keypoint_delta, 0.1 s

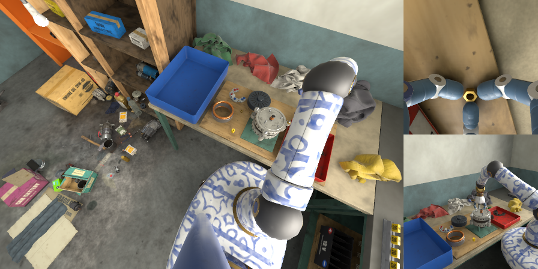R 525 699 412, -1 100 0, 98 0 20, 18, tips 0 -17 132, 14 8 132, -14 8 132. Base. Camera 711, 0 92 40, 100 0 0

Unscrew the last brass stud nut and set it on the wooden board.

R500500500495499499504499501t500499500i501501500m499501500 B500500500
